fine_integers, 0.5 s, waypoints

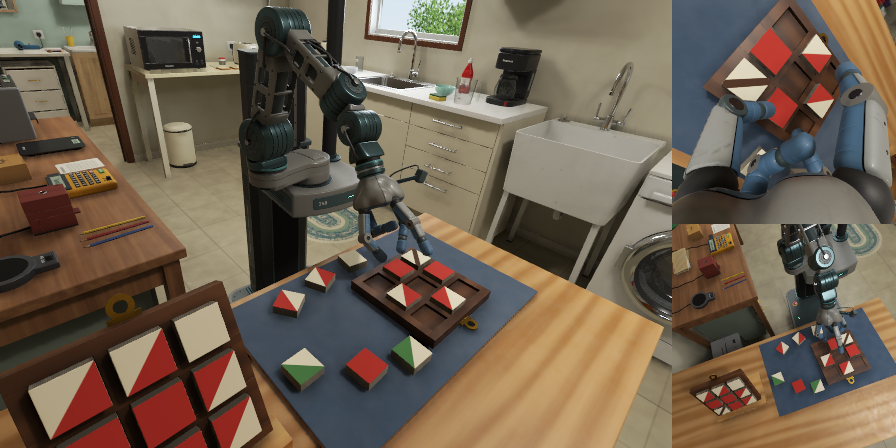R 549 -97 76, 53 0 -85, 7 -100 4, 38, tips 0 -29 157, 94 0 157, 0 28 158, 23 0 99. Base. Camera 970 -569 494, -68 52 -51, 58 81 6
54930,-9679,7588,29998,1237,8618,3767,0,-2865,15731,9360,0,15729,0,2802,15757,2341,0,9869,0,0,0

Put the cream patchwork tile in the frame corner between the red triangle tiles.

47793,-13775,5725,30018,-245,8769,3804,0,-2840,15697,9314,0,15689,0,2810,15806,2331,0,9868,42,0,-2
